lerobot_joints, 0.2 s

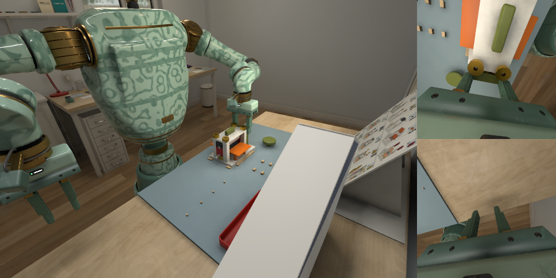R joints 104 87 -108 118 113 -95 65, 366 -427 159, 0 0 -100, -9 -100 0, 34. L joints 56 43 -66 120 103 -123 21, 386 180 92, 1 2 -100, -100 1 -1, 49. Torso joints 327. Base. Camera 777 -423 450, -61 63 -49, 74 67 -7
{"right_j1.pos": 103.7, "right_j2.pos": 86.9, "right_j3.pos": -108.1, "right_j4.pos": 118.3, "right_j5.pos": 113.3, "right_j6.pos": -94.9, "right_j7.pos": 65.3, "right_grip.pos": 31, "left_j1.pos": 55.7, "left_j2.pos": 43.1, "left_j3.pos": -66.3, "left_j4.pos": 120.3, "left_j5.pos": 102.9, "left_j6.pos": -122.8, "left_j7.pos": 20.8, "left_grip.pos": 45, "t1.pos": 327.3, "forward.pos": 0.0, "left.pos": 0.0, "turn_left.pos": 0.0}

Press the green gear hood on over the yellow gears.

{"right_j1.pos": 103.8, "right_j2.pos": 86.7, "right_j3.pos": -108.0, "right_j4.pos": 118.2, "right_j5.pos": 113.5, "right_j6.pos": -95.1, "right_j7.pos": 65.4, "right_grip.pos": 31, "left_j1.pos": 54.2, "left_j2.pos": 42.9, "left_j3.pos": -66.2, "left_j4.pos": 119.5, "left_j5.pos": 101.1, "left_j6.pos": -121.8, "left_j7.pos": 19.4, "left_grip.pos": 36, "t1.pos": 326.4, "forward.pos": 0.0, "left.pos": 0.0, "turn_left.pos": 0.0}
